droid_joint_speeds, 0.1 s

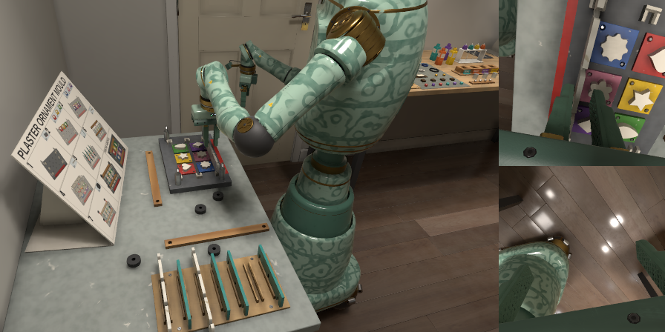R joints 7 5 22 102 134 135 109, 356 -384 -10, 0 0 -100, 0 -100 0, 110. L joints 48 35 -64 111 95 -121 40, 394 153 80, 0 0 -100, 90 43 0, 19. Torso joints 376. Base. Camera 201 1098 679, 6 -82 -58, -99 -13 8

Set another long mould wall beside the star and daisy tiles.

[0.00, 0.00, 0.00, 0.00, 0.00, 0.00, 0.00, 0.00, -0.09, 0.71, 0.24, 0.39, 0.20, 0.16, -0.35, 0.82, 0.000, 0.000, 0.000, 0.00]
